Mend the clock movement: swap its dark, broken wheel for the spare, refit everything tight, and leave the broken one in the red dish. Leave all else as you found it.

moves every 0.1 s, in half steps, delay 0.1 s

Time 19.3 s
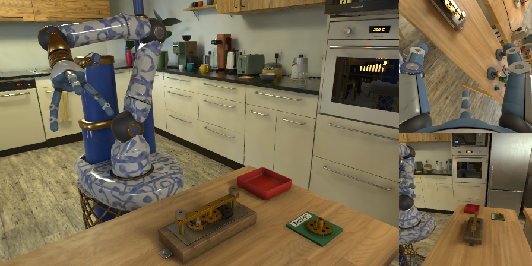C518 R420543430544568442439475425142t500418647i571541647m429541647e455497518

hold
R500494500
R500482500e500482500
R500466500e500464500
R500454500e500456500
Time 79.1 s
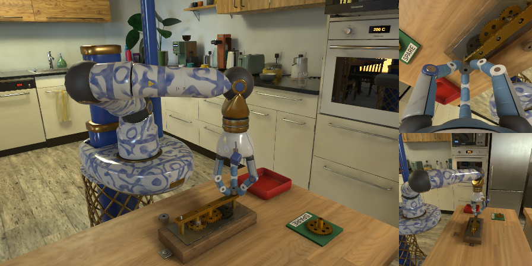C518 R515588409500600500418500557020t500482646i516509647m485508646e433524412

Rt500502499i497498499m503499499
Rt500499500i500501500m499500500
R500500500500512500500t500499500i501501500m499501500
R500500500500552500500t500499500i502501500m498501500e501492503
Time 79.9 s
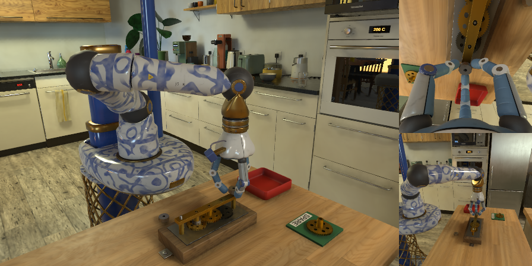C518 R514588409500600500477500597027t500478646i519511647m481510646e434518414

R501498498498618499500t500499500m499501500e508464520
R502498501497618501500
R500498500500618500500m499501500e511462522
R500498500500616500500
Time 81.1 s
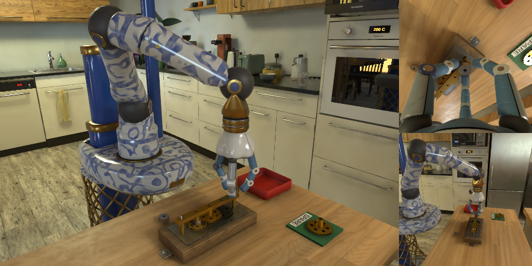C518 R515588409500600500564500423030t500477646i521512647m480511646e443494431

R500498500500616500500
R500498500500616500500
R500500500500616500500e524480529
R500500500500614500500
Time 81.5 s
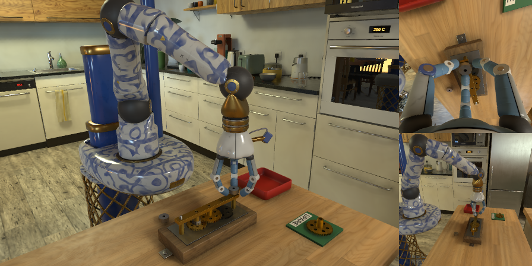C518 R515588409500600500480500402030t500477646i521512647m480511646e448489439

R500500500500616500500e522486525
R500498500500616500500
R500498500500608500500
R500498500499566502500
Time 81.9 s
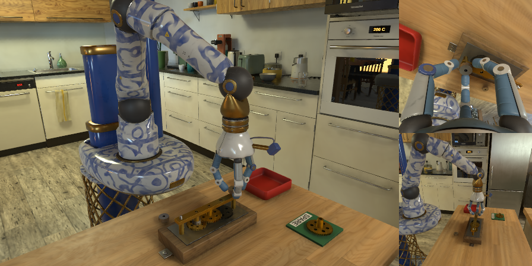C518 R515588408500600500408501461030t500477646i521512647m480511646e455485446

R500500500499522502500
hold
hold
Rt500502500i496498499m502499500
R499500502500498500500t500504500i495497499m504498500
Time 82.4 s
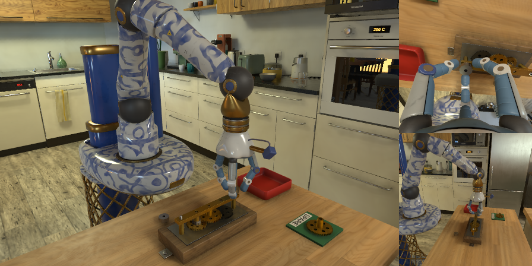C518 R515588408500600500404500471030t500477646i521512647m480511646e455485446

R499500502500496500500t500504500
R500498500t500504500i496498500m504498500
R500498500500498500500t500504500i500501500m504498500
R500500500500490500500t500501500i499500500m501499500
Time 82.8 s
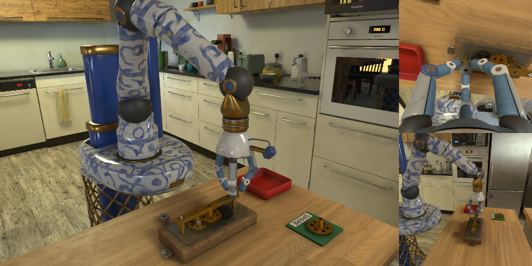C518 R514588409500600500405500469023t500481647i517509647m483510647e455485447

R500500500500448500500t500503498i494497497m506497497e486506485
R500500500501406498500t500506497i490493495m510495495
R499500497501388498500i491494496m509496496
R501500498500384500500i492494496m510497496e476516471
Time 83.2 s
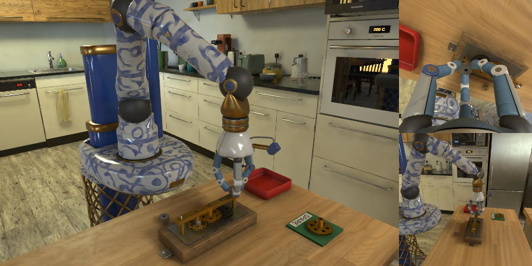C518 R514588409500600500423500436021t500482646i516510646m483508647e453486444

R501500498500382500500t500506497i491494495m511497495
R501500498500384500500t500507497m512496495e474520470
R500500500500384500500m512497495
R501500498501384498500e474526468
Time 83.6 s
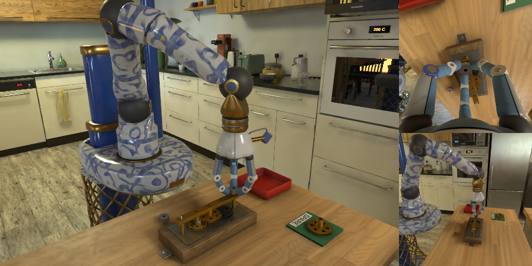C518 R514588409500600500502500400020t500483646i515510646m483507646e448489438

R503498499500384500500
R503498499500384500500e476532464
R502500501502384501500
R502500501502384501500
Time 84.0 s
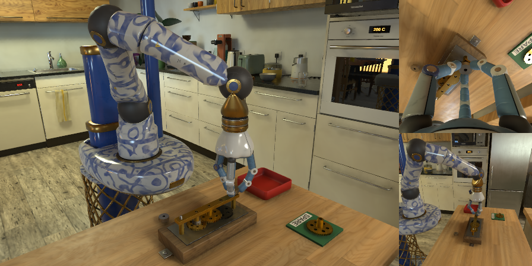C518 R514588409500600500579500438020t500482646i515509646m483507646e442495431

R502500501500384500500e480536469
R502500501501384498500
R502500501501384498500e483540469
R502500501500384500500
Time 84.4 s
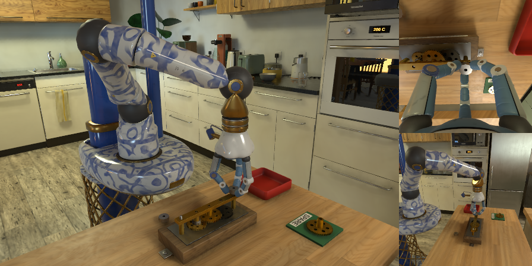C518 R514588408500600500595500532020t500482646i516509646m484507646e437505422

R501500503500382500500e489540473
R501500503500382500500
R499500502502384501500e494540477
R501500503502384501500
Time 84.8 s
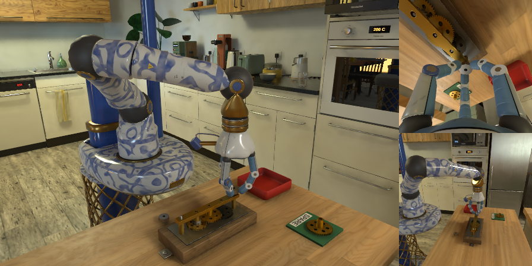C518 R515588408500600500534500594020t500482646i516509646m484507646e434513417

R501500503500384500500e495540479
R499500502500382500500
R499500502500382500500
R499500502500392500500e497534486
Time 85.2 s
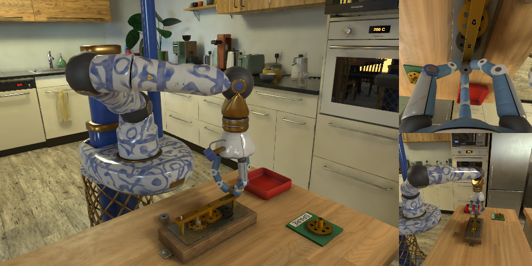C518 R515588409500600500459500591020t500482646i516509646m484507646e433520414

R500500500500434500500
R500500500500476500500
hold
hold
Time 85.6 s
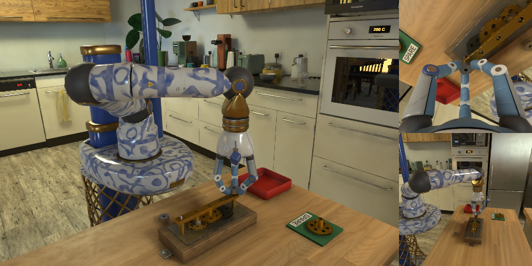C518 R515588409500600500418500558019t500483646i516510646m484507646e433524412

R500500500500502500500t500505498i492495497m508498497
Rt500502499i497498499m503499499
R500500500500502500500t500499500i501500500m499500500
R498500499500512500500t500499500i501501500m499501500
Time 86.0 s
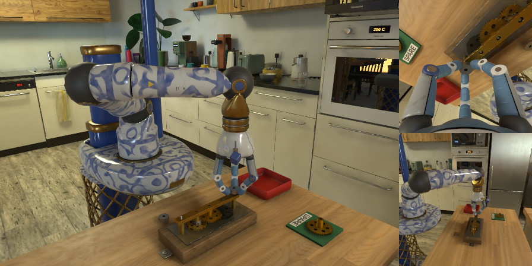C518 R515588409500600500419500559021t500482646i516510647m484508646e433524412

R500500500500552500500t500498500i502501500m498501500
R500500500500594500500t500498500i502501500m498501500e502474511
R500500500500612500500t500497500i502501500
R500500500500616500500t500498500e504466515
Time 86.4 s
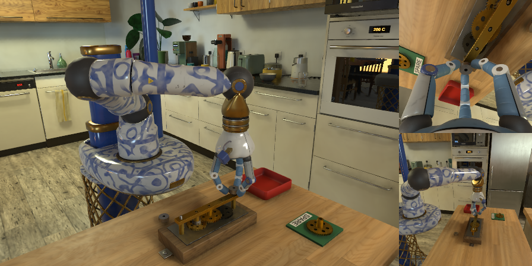C518 R515588409500600500456500590026t500480646i519511647m481509646e434519414

R500500500500618500500m499501500
R500498500500618500500t500499500m499502500e506464519
R500498500499616502500
R500498500500616500500t500499500e511462522
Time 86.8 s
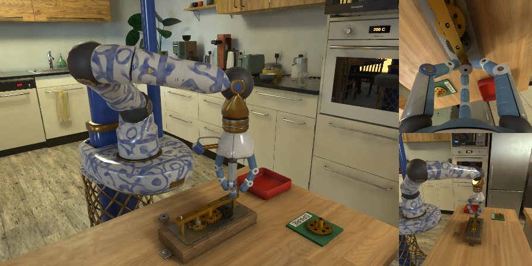C518 R515588409500600500533500595028t500478646i520511647m480510647e434513417

R500498500500616500500
R497500501500616500500m500501500e512464525
R500500500500618500500
R500498500500616500500e517466528
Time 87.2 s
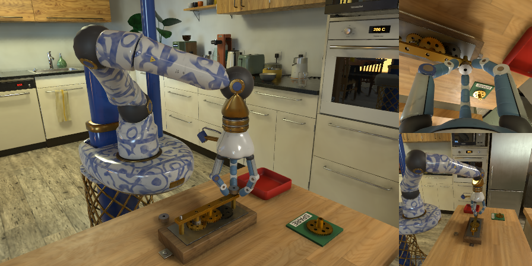C518 R514588409500600500597500524030t500477646i520511647m480511647e438502424

R500498500500616500500
R500498500500616500500e520466531
R500498500500616500500
R500500500500618500500e522470532
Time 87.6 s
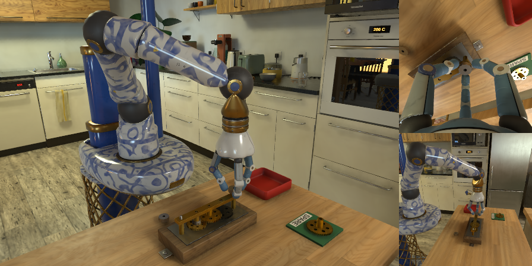C518 R515588409500600500586500449030t500477646i520511647m480512647e441496430

R500500500500616500500
R500498500500616500500e523476530
R500498500499616502500
R500500500499616502500e524480529
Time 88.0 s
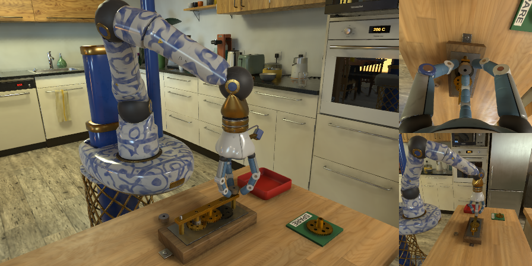C518 R515588409500600501514501401030t500477646i520511647m480512647e447490437

R500498500498616499500
R500498500498616499500
R500498500500616500500e520488524
R500500500500608500500
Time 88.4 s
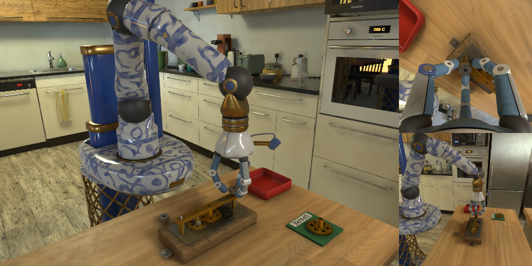C518 R515588409500600500424500435030t500477646i520511647m480512647e453485444

R500500500500568500500
hold
hold
hold
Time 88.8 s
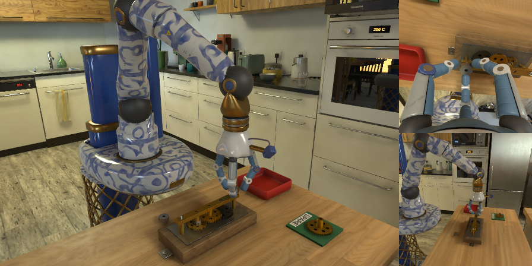C518 R515588409500600500404500471030t500477646i520511647m480512647e455485446

Rt500504500i496498500m504497500
R500500500500498500500
R500500500500496500500t500504500i496497500m504497500
Rt500504501i499500500m500500499
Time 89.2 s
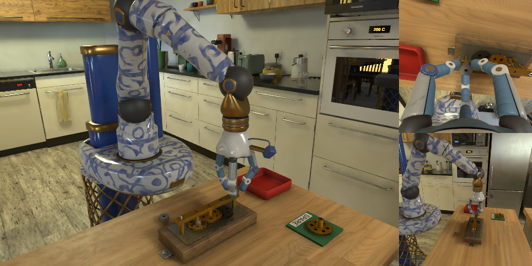C518 R515588409500600500405500470024t500480646i517510647m482510647e455485446

R500500500500498500500t500504500
R500500500500490500500t500505500m500501499
R500500500500448500500t500502499i496497498m504498499
R499500502500406500500t500504498i492494496m509495497e479510478
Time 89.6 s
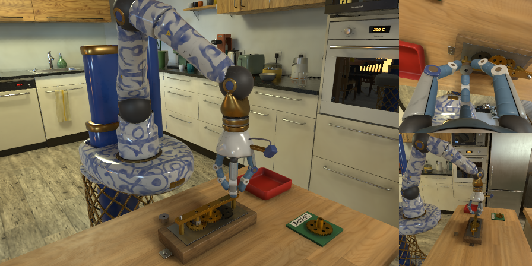C518 R515588409500600500408500461023t500484647i517511647m481511646e455485446

R497500501500388500500t500507496i488492494m512493495
R498500499500384500500t500508496m512494495
R500500500500382500500t500509496i489495495e474518470
R498500499500384500500
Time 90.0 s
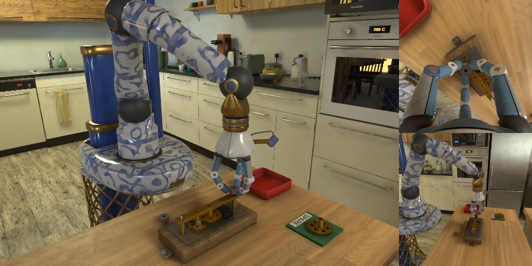C518 R515588409500600500469500405019t500483646i515508646m483509646e450487441

R498500499500384500500e474524468
R499500497502384501500
R499500497502384501500
R499500497500384500500e475530466
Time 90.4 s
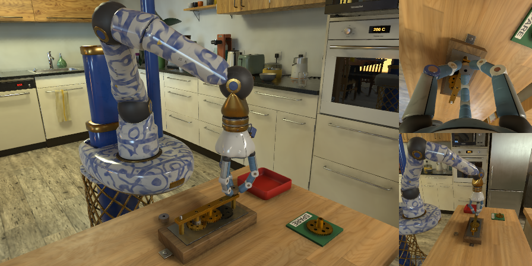C518 R514588409500600500554500416019t500483647i515508646m483508646e445492434

R501500498501384498500
R501500498501384498500
R501500498500384500500e481538468
R501500498500382500500
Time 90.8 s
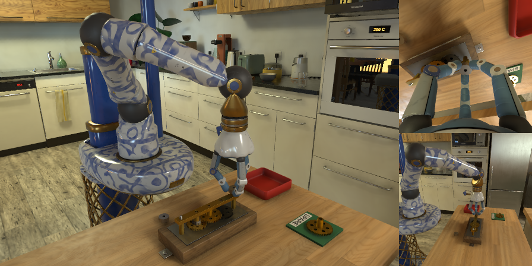C518 R514588409500600500599500488019t500483647i515508646m483508646e439498428

R501500498500382500500e485542468
R503502499500384500500
R503502499500384500500
R503500499500384500500e492540476
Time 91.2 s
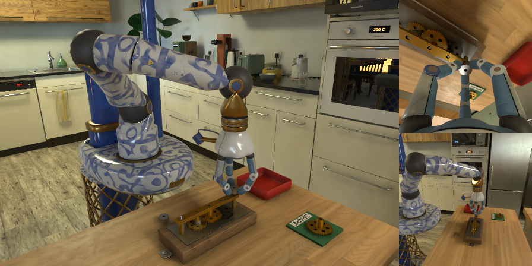C518 R514588408500600500571500570019t500483647i516508646m483509646e435507421

R503502502502384501500
R503502502502382501500e496542478
R503502502500384500500
R502502504500384500500e496538481
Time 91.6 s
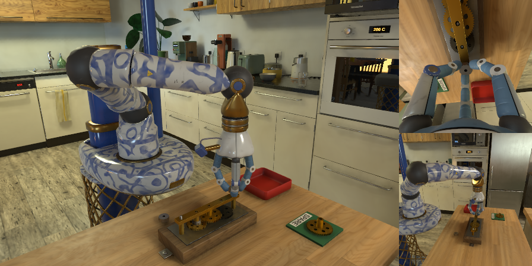C518 R514588408500600500480500598019t500483647i516508646m483509646e433518415

R502502504500384500500
R501502503502392501500
R501502503502432501500e501522491
hold
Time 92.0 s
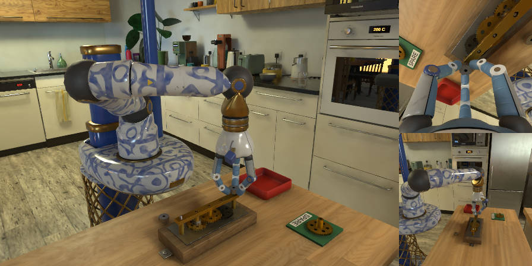C518 R515588408500600500420500559019t500483647i515508646m483509646e433524412

R499502504500496500500
hold
Ri490496496
R500500500500500500500
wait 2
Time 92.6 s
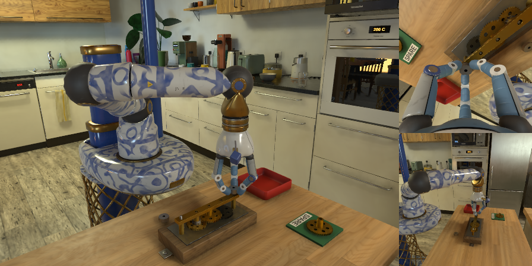C518 R515588408500600499418501558019t500484646i515508646m483509646e433524412

hold
R501500503500502500500t500508496i492496496m509495496
R499502504t500503499i496498499m504498499
R499502504502502501500t500499500i500501500m499500500
R501502503502512501500t500499500i501501500m499501500
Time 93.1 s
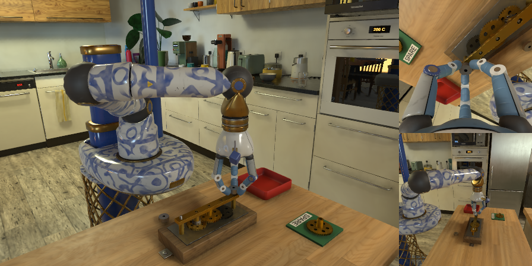C518 R514588408500600499419501559020t500483647i516508647m483509646e433524412

R501502503500552500500t500499500i501502500m498501500
R501500503500594500500t500498500i501502500m498502500e502474511
R500498500500612500500t500496500i502503500m496502500
R500498500500614500500t500497499m498501500e504466515
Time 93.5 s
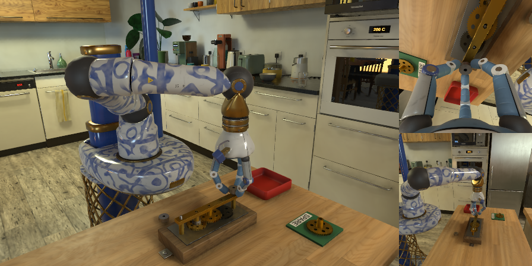C518 R515588409500600500466500594027t500479647i518510647m480510647e433519414

R500500500499618502500
R500500500499618502500t500499500e508464520
R500498500500616500500t500499500m501501500
R500498500500616500500e507464522
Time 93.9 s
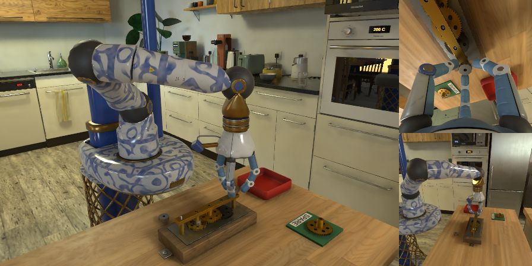C518 R515588409500600500552500586030t500477647i520512647m479511647e435511419

R500498500500616500500
R500500500500616500500e512462525
R500500500500616500500
R500498500500616500500e515464527
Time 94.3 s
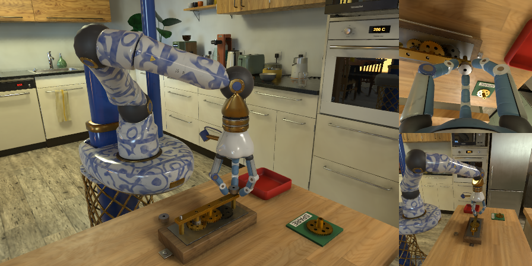C518 R515588409500600500597500525030t500477646i520512647m480512647e437505423

R500498500499616502500
R500498500500616500500e519468530
R500498500498616499500
R498500499500616500500e520470531
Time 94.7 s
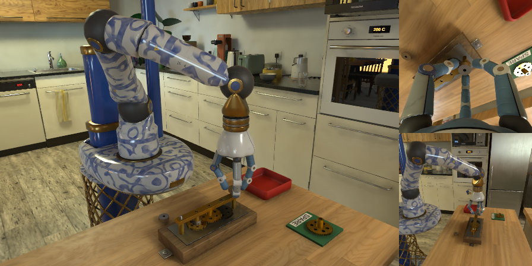C518 R515588409500600500581500441030t500477646i520512647m480512647e441497429

R502500501500616500500
R500500500500614500500e523476530
R500498500500616500500
R500498500500616500500e521480529
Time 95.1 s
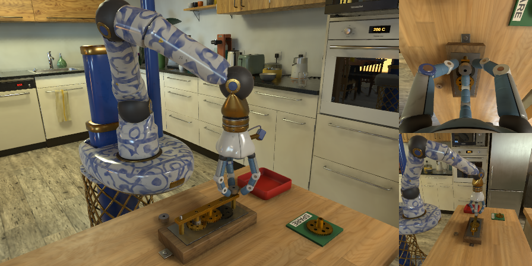C518 R515588409500600500505500400030t500477646i520512647m480512647e446490436

R500498500500616500500
R500500500500614500500
R500500500499614502500e522486525
R500498500499608502500
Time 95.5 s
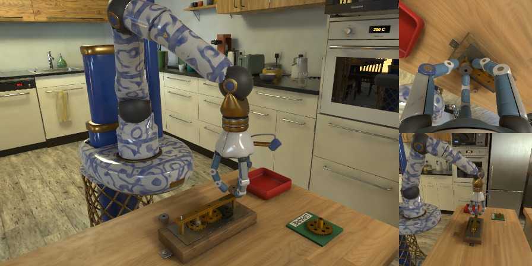C518 R515588409500600500419500441030t500477646i520512647m480512647e453486444

R500498500500568500500
hold
hold
hold
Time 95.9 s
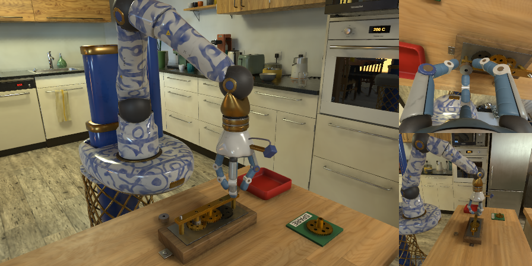C518 R515588409500600500405500468030t500477646i520512647m480512647e455485446

Rt500504500i495497499m504497500
hold
R500500500500498500500t500504500i495497500m504497500
R500500500500496500500t500504500i496498500m501500500
Rt500504500i501500500
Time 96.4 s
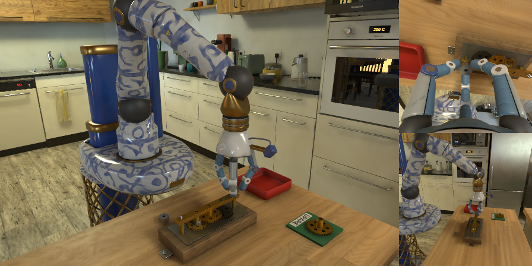C518 R515588409500600500406500467023t500480646i517510647m482510647e454485446

R500500500500490500500t500502500
R499500502500448500500t500502498i494497497m506497497e486506488
R497500501500406500500t500505497i489494495m511494495
R498500499500388500500t500504498i490494496m510495496
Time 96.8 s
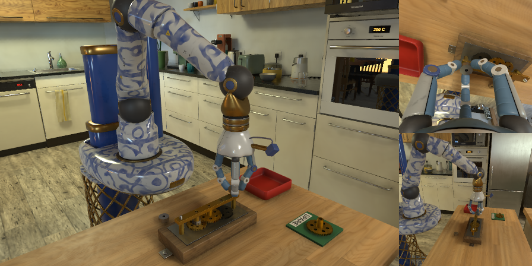C518 R515588409500600500419500442021t500483646i516510647m483509647e452486443

R500500500500384500500t500505498i490494496m510497496e476516471
R500500500500384500500t500506498m511498496
R501500498500386500500i490493495m512498495e474522468
R501500498501386498500
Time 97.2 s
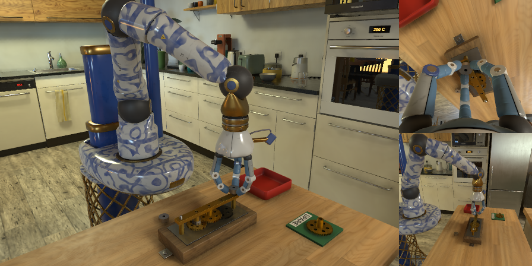C518 R514588409500600500493500400020t500483646i515509647m483508646e447490437

R501500498503384499500t500506497
R503500499500384500500e479528466
R503500499500384500500
R500500500500384500500e478534465
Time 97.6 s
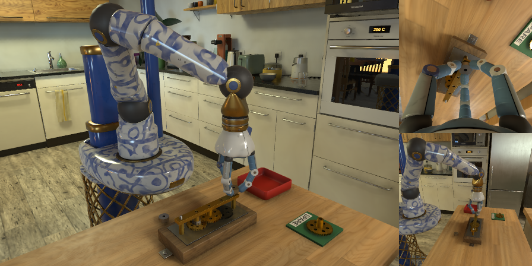C518 R514588409500600500564500424020t500482646i515508647m483507646e443494432

R502500501500384500500t500507497m512499496
R502500501500386500500
R502500501502386501500e483540469
R502502501502384501500
